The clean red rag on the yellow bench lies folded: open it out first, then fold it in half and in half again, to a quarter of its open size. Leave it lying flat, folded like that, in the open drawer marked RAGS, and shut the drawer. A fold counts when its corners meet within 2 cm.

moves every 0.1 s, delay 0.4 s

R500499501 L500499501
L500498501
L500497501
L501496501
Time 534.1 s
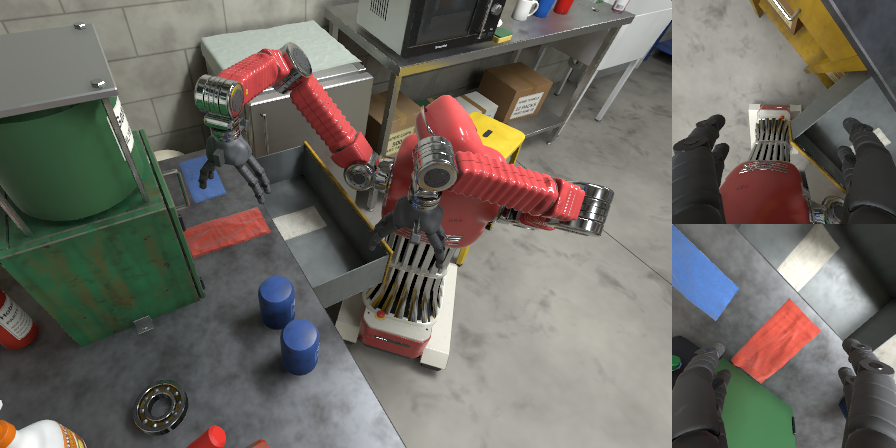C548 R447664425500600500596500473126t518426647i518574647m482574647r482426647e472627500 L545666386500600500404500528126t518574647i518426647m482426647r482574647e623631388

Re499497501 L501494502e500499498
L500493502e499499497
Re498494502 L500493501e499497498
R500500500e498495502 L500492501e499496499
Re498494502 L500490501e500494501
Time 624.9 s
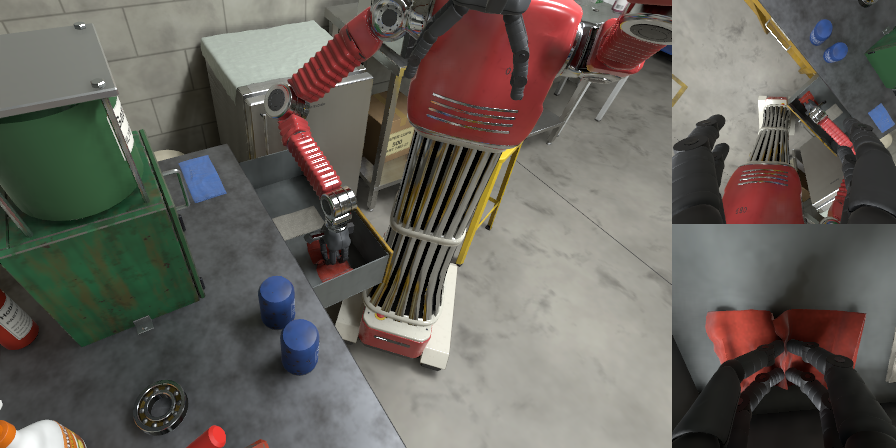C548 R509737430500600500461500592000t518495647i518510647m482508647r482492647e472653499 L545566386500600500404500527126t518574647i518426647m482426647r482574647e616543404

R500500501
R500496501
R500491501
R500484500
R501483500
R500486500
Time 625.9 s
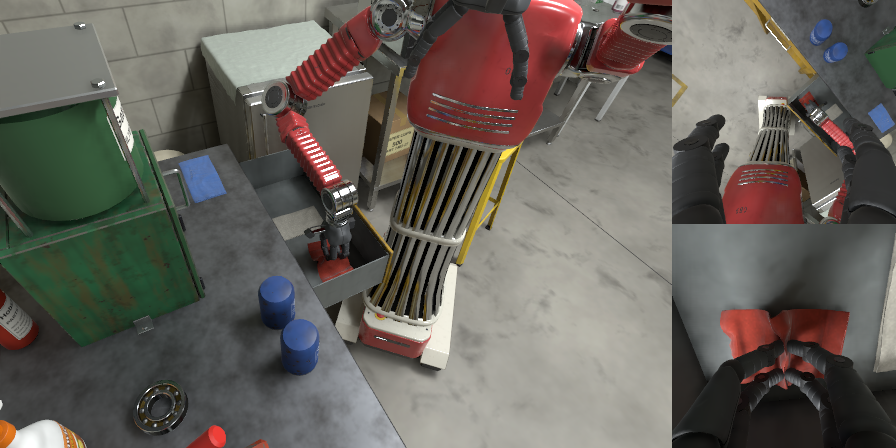C548 R509731430500600500460500592000t518495647i518510647m482508647r482493647e470651499 L545566386500600500404500527126t518574647i518426647m482426647r482574647e616543404

hold
hold
R500494501500499501500
R499487501
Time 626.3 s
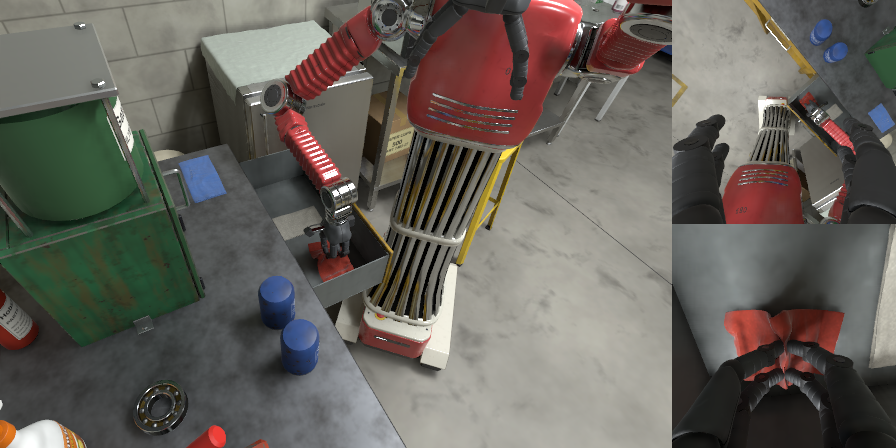C548 R509730430500600501460500592000t518495647i518510647m482508647r482493647e469651499 L545566386500600500404500527126t518574647i518426647m482426647r482574647e616543404

R499478501501499501500
R498472502502498502500
R497473504505498503500
R496477506507498504500
R495485509510498505500
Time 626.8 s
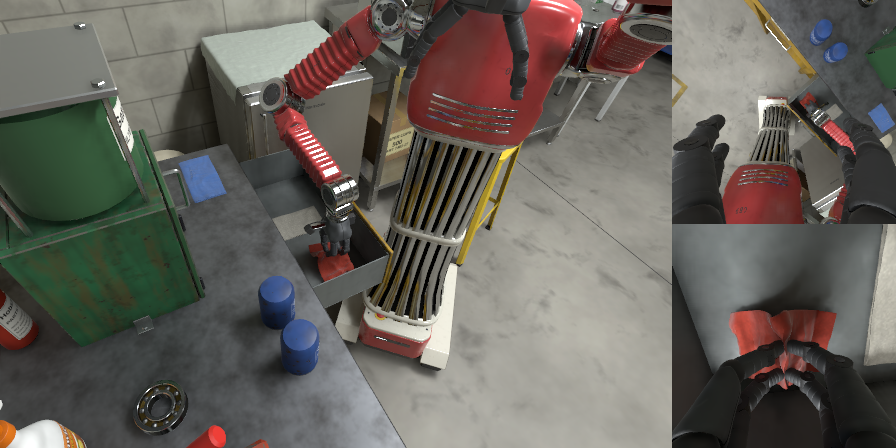C548 R509725430499600501459499591000t518495647i518510647m482508647r482493647e468649499 L545566386500600500404500527126t518574647i518426647m482426647r482574647e616543404

R493492511514498507500
R492496513516498508500
R491496513516498509500e505501480
R492497513516498509500e503497478
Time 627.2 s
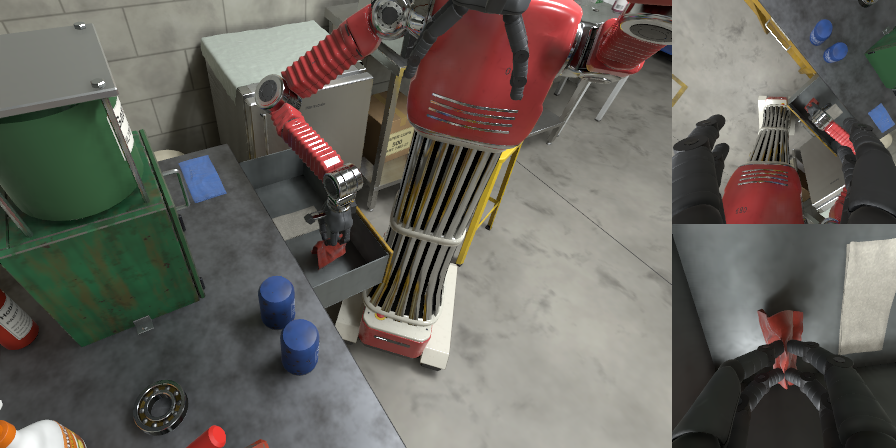C548 R507716433493599511457487589000t518495647i518510647m482508647r482493647e466647495 L545566386500600500404500527126t518574647i518426647m482426647r482574647e616543404

R491497513515499509500e502495478
R491497513515499508500e502496479
R492497512515498507500e504497481
R494498509512499506500e503496484
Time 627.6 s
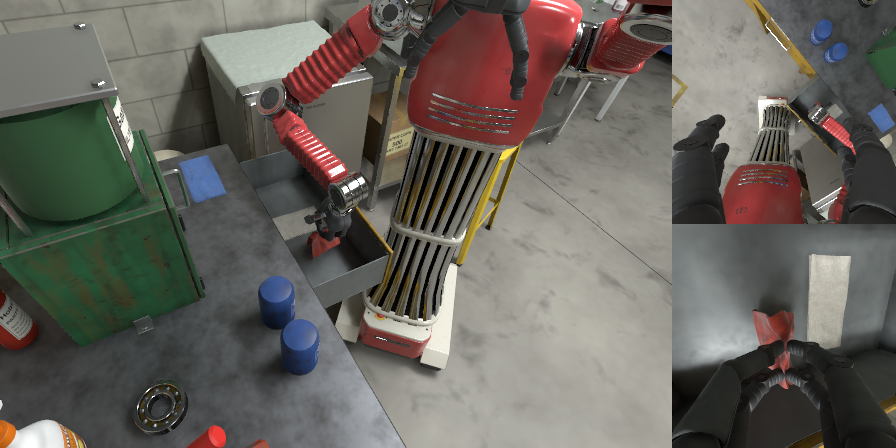C548 R502714440480592534458460581000t518495647i518511647m482508647r482493647e468647486 L545566386500600500404500527126t518574647i518426647m482426647r482574647e616543404

R496498506507500504500e500494487
R498499504504500502500e499496493
hold
hold
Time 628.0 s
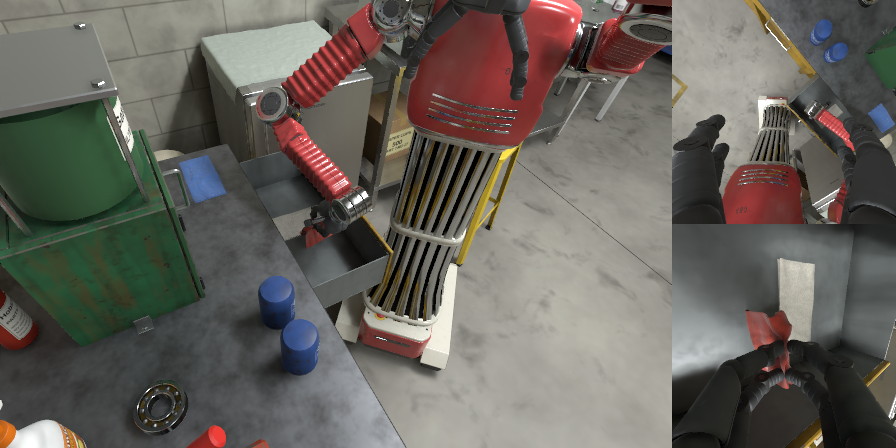C548 R499713445471580552462440570000t518495647i518511647m482508647r482493647e469645478 L545566386500600500404500527126t518574647i518426647m482426647r482574647e616543404

hold
hold
hold
R500503500
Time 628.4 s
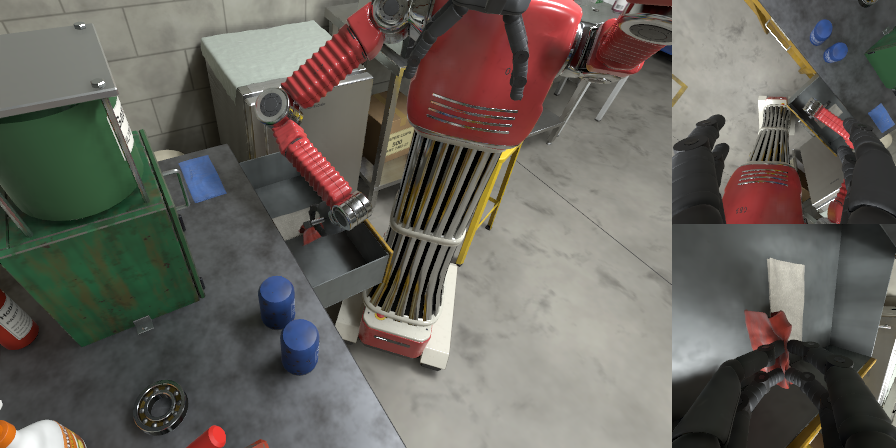C548 R498713446469578555463437568000t518495647i518511647m482508647r482493647e469644476 L545566386500600500404500527126t518574647i518426647m482426647r482574647e616543404

R501509500e500498496
R502514498499499499500e501497492
R504515493498499499500e503497489
R507515489497500498500e505497486
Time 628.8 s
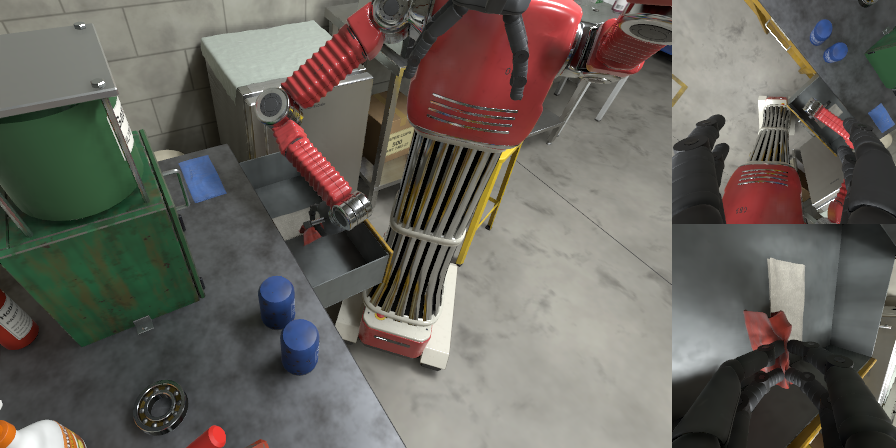C548 R498714446469578555463437568000t518495647i518511647m482508647r482493647e469644476 L545566386500600500404500527126t518574647i518426647m482426647r482574647e616543404

R509514486496500498500e505496484
R509513486495500497500e505497486
R509512485495500497500e505500491
R509512486494500496500
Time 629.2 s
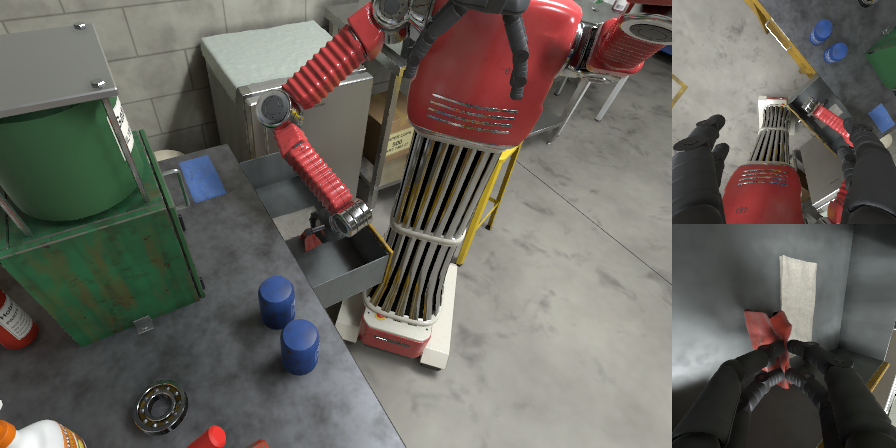C548 R500721443470579553461439569000t518495647i518511647m482508647r482493647e470643471 L545566386500600500404500527126t518574647i518426647m482426647r482574647e616543404

R509513486493500496500
R509514486492500496500
R508513487492500496500
R506510490493500496500
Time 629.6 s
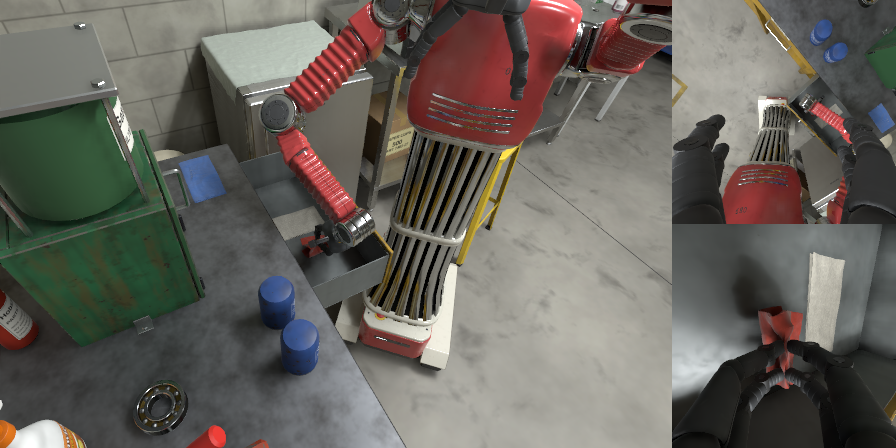C548 R504727436474584547459447574000t518495647i518511647m482508647r482493647e472643467 L545566386500600500404500527126t518574647i518426647m482426647r482574647e616543404

R504507494495500497500
R502503497
R501500499
hold
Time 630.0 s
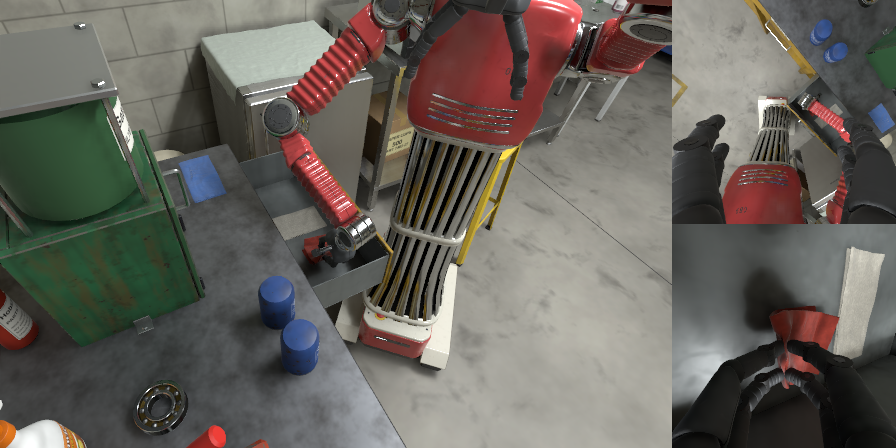C548 R507733430479590537456457579000t518495647i518511647m482508647r482493647e474645467 L545566386500600500404500527126t518574647i518426647m482426647r482574647e616543404

hold
Ri500454465m500456466r500542466
Rt500523485i500464476m500466477r500532477
R500498501t500503495i500487492m500490493r500509493
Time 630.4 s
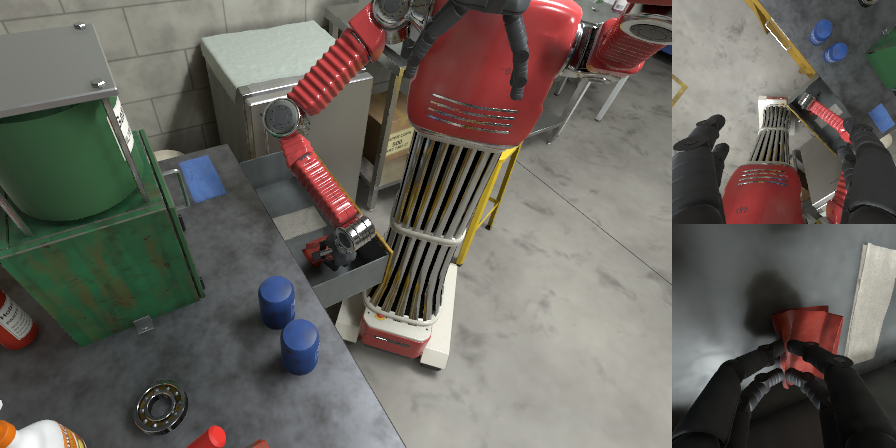C548 R508735429480591535455460580000t518495647i518511647m482508647r482493647e474645467 L545566386500600500404500527126t518574647i518426647m482426647r482574647e616543404

Rt500488500i500506499m500509500r500491500
Rt500486500i500510499m500513500r500488500
Rt500486501i500513501m500514501r500486501
Rt500494501i500507501m500507501r500493501
Rt500499501i500502501m500502501r500498501
Rt500501500i500499500m500499500r500501500
R501496500499500499500t500507498i500490497m500490497r500510497
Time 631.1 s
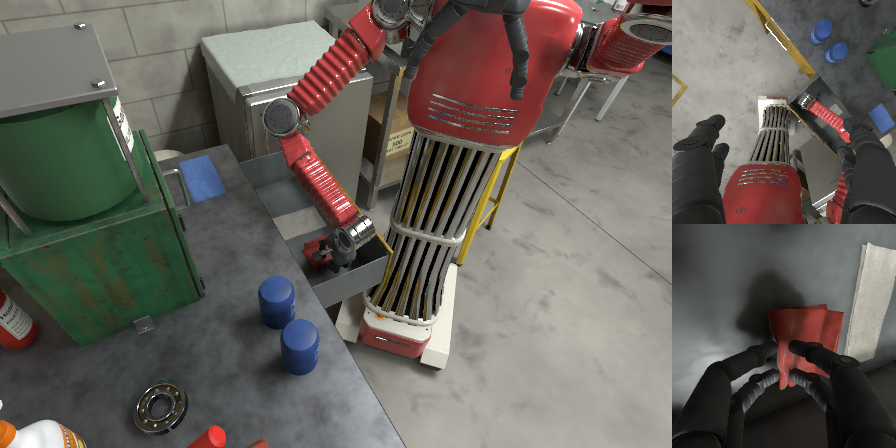C548 R508735429480591535455460580020t518481646i518517646m482518646r482482646e474645467 L545566386500600500404500527126t518574647i518426647m482426647r482574647e616543404

R501492499497500498500t500511496i500483494m500484494r500516494
R502487497494500497500t500508497i500488496m500488496r500512496
R502482496492500495500t500503499i500496499m500496499r500504499
R499481501489500493500t500493503i500511504m500511504r500489504
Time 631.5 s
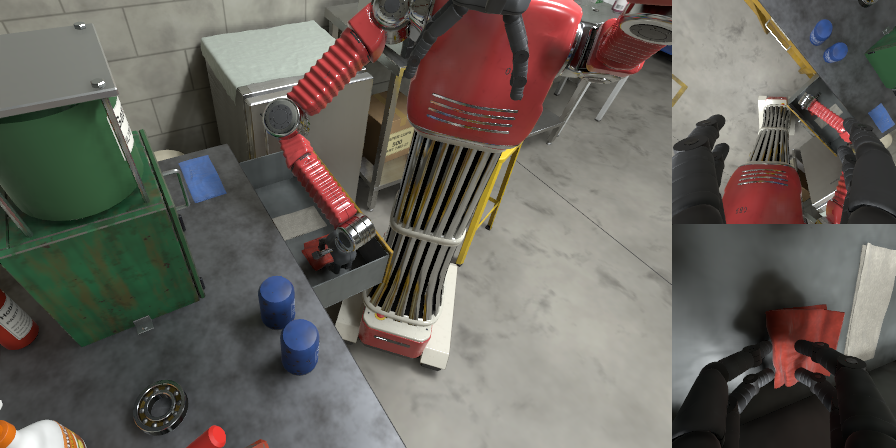C548 R508734429481592535455460580020t518482646i518518646m482518646r482482646e474645467 L545566386500600500404500527126t518574647i518426647m482426647r482574647e616543404

R495482508487500493500t500492503i500513504
R492483514487501492500
R490484516487500492500m500504501r500496501
R492487513489500493500
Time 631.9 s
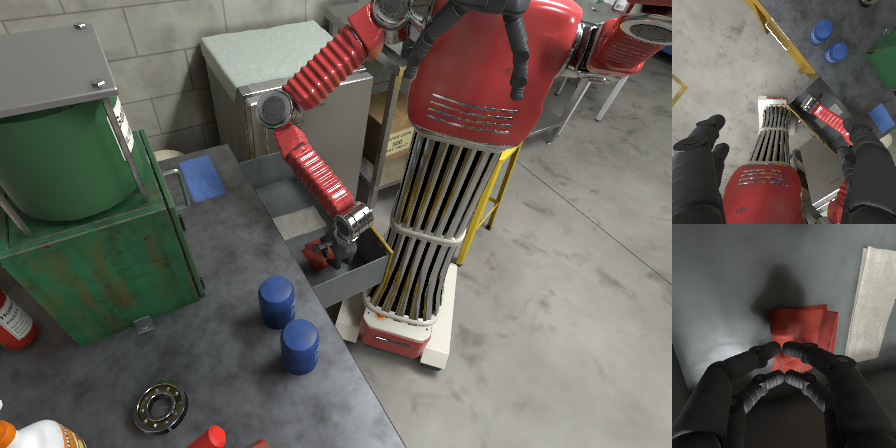C548 R508728427487597523453474584005t518488644i518509643m482510644r482490644e467641473 L545566386500600501404500527126t518574647i518426647m482426647r482574647e616543404

R494490510491500495500
R498494505496500497500
R500497502499500499500
R500499500
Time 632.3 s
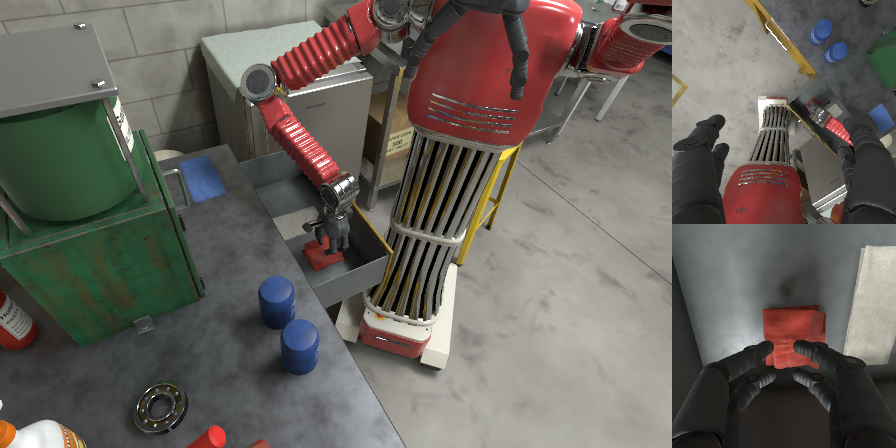C548 R505721433498600504451496587021t518481647i518519646m482518646r482482646e457632489 L545566386500600500404500527126t518574647i518426647m482426647r482574647e616543404

hold
hold
hold
R499500499t500496500i500504500m500504500r500496500
